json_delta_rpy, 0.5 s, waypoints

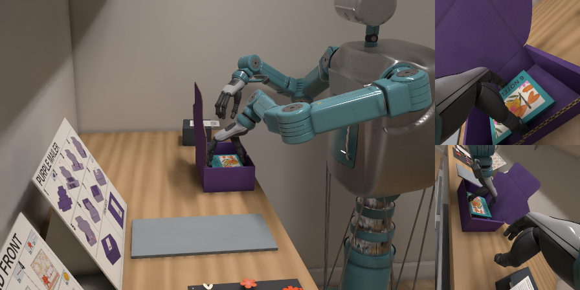R 449 -319 143, 16 14 -98, 73 65 21, 46, tips 15 16 124, 21 77 126, 4 77 125. L 498 -85 54, 2 0 -100, -100 0 -2, 96, tips 16 13 123, 21 -98 127, 4 -97 126. Base. Camera 763 1418 627, -15 -93 -32, -99 15 2

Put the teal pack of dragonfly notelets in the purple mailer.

{"right": {"position": {"x": -0.1, "y": 0.1, "z": 0.2}, "thumb": {"thumb_x": -0.1, "thumb_y": 0.3, "thumb_z": 0.0}, "index": {"index_x": -0.2, "index_y": 0.6, "index_z": -0.1}, "middle": {"middle_x": 0.5, "middle_y": -0.5, "middle_z": 0.3}}, "left": {"position": {"x": 0.2, "y": 0.3, "z": -10.2}, "rotation": {"roll": -0.1, "pitch": -0.1, "yaw": 0.0}, "grip": 0.84, "thumb": {"thumb_x": 0.7, "thumb_y": -17.0, "thumb_z": 3.9}, "index": {"index_x": 0.3, "index_y": 5.5, "index_z": 1.4}, "middle": {"middle_x": 0.1, "middle_y": 4.4, "middle_z": -0.8}}, "base": {"forward": 0.0, "left": 0.1, "turn_left": 0.0}}
